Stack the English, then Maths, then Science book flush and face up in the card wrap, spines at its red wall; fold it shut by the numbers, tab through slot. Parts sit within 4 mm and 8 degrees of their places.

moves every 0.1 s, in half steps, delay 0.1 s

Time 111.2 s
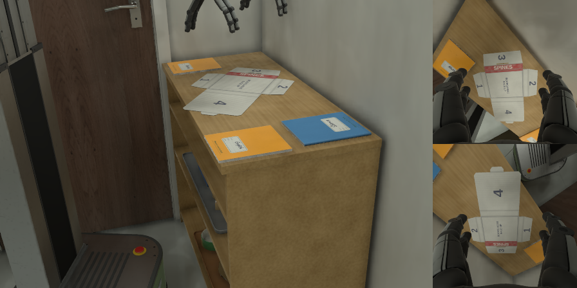C526 R492576616502600498408503540126t518426647i518574647m482574647r482426647e437523561 L536575676495600508585509449126t518574647i518426647m482426647r482574647e469516639

hold
hold
R496496496 L494496496
R494496494 L494494496
hold
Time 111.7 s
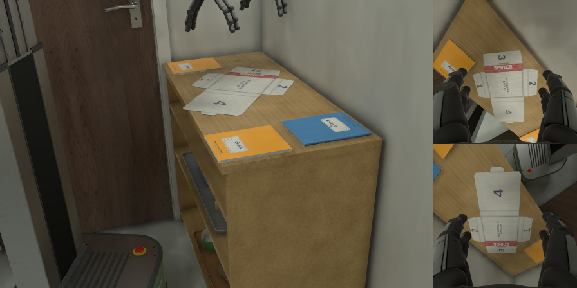C526 R492576616503600499408503540126t518426647i518574647m482574647r482426647e437523561 L536575675495600508585509448126t518574647i518426647m482426647r482574647e468516639

L496496496
hold
hold
L496498498
R496506498e502500500 L496504498e504512502
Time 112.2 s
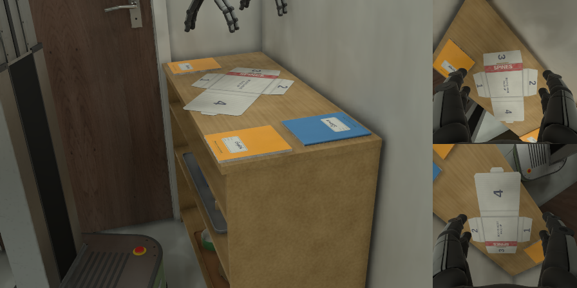C526 R491576616502600498408503540126t518426647i518574647m482574647r482426647e437523560 L536575675495600508585509448126t518574647i518426647m482426647r482574647e468517638

R496518498e502512500 L496516498e504524502
R496530498e502528502 L496530498e504532502
R498540498e504540502 L496540498e504538502
R498550498e502546500 L496552498e502546500
